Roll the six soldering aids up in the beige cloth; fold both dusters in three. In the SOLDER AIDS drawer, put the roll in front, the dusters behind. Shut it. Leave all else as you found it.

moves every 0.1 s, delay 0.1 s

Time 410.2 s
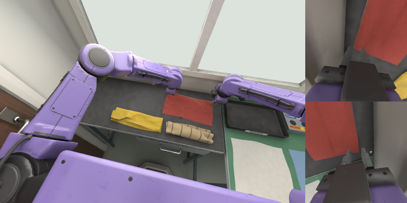C557 R590663350504598519521480596032e618571271 L528663368507595531480532407028e460568319 E512558

R502517504490500502500 L501517507492500502500
R501513502493500501500 L500512504493500501500
R500510501495500501500 L500509501493500501500
R500509500496500501500 L500507500494500501500
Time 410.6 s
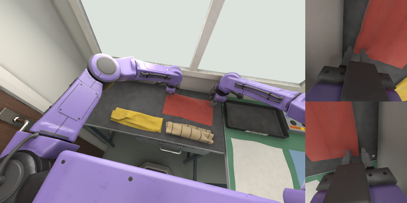C557 R590668351502599510521490597032e614575275 L528668369505597524479525405028e462575318 E512558

R500508500496500501500 L500507501494500502500
R500508500497500501500 L500508501494500502500
R501506500 L500506501495500501500
R500503500499500500500
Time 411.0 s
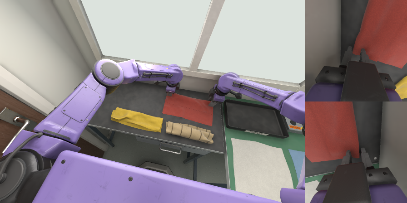C557 R591671351501600506521494598032e612576277 L528670369504598517479518404028e464579317 E512558

hold
hold
hold
R500502500499500500500 L500502498498500501500
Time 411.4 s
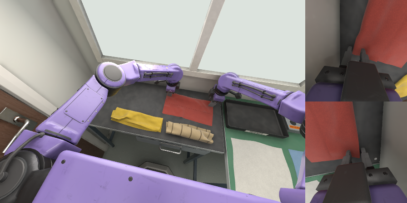C557 R591671351501600505521495598032e612577278 L528670370504599515479516403028e465580317 E512558

R500502500498500501500 L499503496495500501500
L499503495493500502500
R500502499497500501496 L499503496493500502497
L499503496495500502500
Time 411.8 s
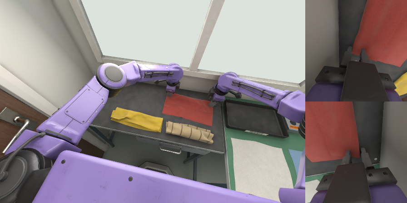C557 R591671351501600504521496598031e611577278 L528670369503599511479511403028e466582316 E512558

R500502498499500500496 L500502497497500501497
R500502497 L500502497
R500502497500500500496 L500502497
R500502497 L500502497500500500497
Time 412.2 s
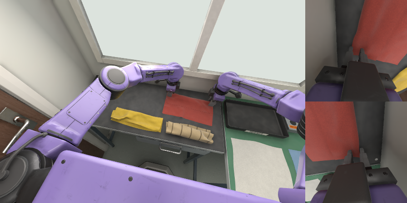C557 R590671351500600502521498598020e611577278 L528671368501600507479507403021e467583316 E512558

R500502497500500500495 L499502497500500500493
R499502496
R500502497500500500497 L499502498500499500497
R499502496
